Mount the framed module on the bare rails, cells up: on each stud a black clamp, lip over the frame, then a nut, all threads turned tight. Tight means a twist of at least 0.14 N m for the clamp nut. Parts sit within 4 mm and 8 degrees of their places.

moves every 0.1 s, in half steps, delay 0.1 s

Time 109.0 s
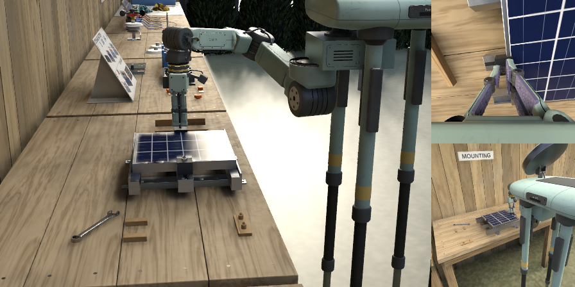C518 R469620689500600500497500400011e530574753

hold
hold
R500502500498548500500
R502502499498598500500
R502502499500616500500e514466493
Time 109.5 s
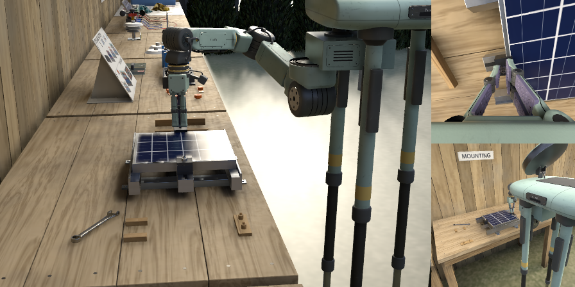C518 R469621689500600500484500401011e531572753

R500502498500618500500e507482496
R500502498500620500500e500500500
R500502498500616500500e500498498
R500502498499618498500e498504501
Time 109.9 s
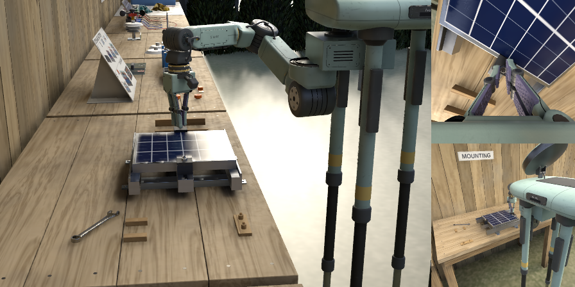C518 R469621689499600500414500448011e533568752

R500502498499620498500e498502500
R500502498500620500500e498504501
R500502498500618500500e500496498
R500502498500620500500e498500500
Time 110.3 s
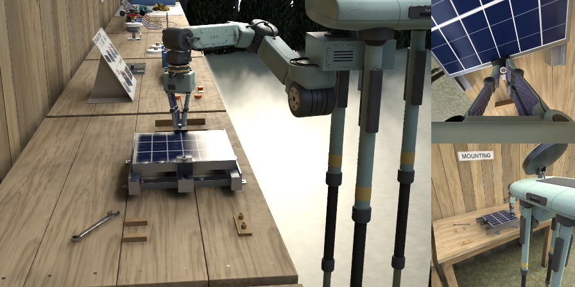C518 R469621689500600500405500532011e533568752

R500502498500620500500e498502500
R500502498499618498500e500498500
R500502498498618500500e498506501
R500502500500618500500e500502500
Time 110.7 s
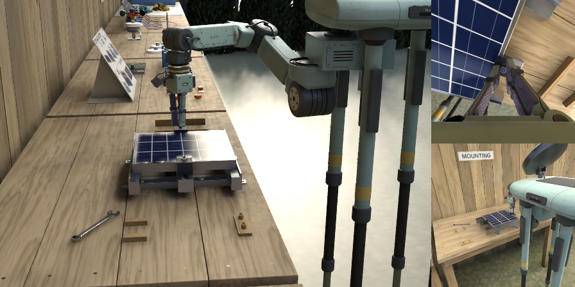C518 R469621689500600500464500593011e533567752

R500502500498620500500e496506499
R500502500498618500500e498506501
R500502500500618500500e498502500
R500502500500618500500e500498498
